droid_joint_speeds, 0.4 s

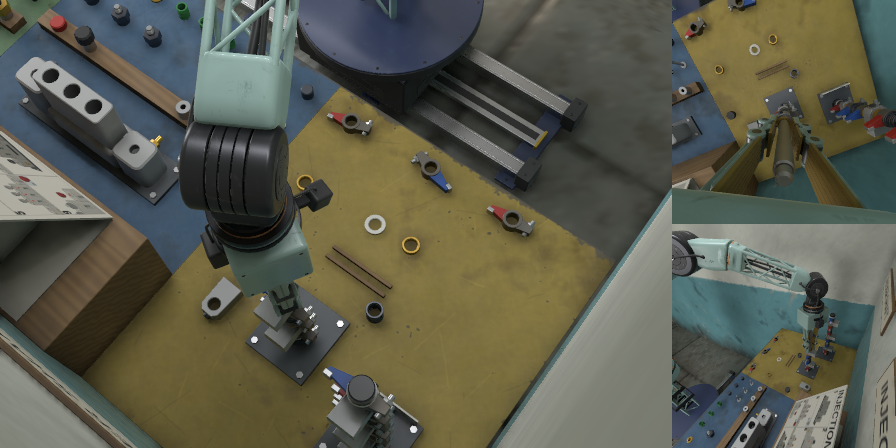R joints -31 65 48 0 68 -119, 940 539 213, -1 0 -100, 50 87 0, 27. Torso joints 230. Camera 1136 862 1223, -28 -29 -91, -62 78 -6

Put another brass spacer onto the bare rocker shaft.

[0.00, 0.01, 0.00, 0.02, 0.00, -0.01, 0.76, 0.000]
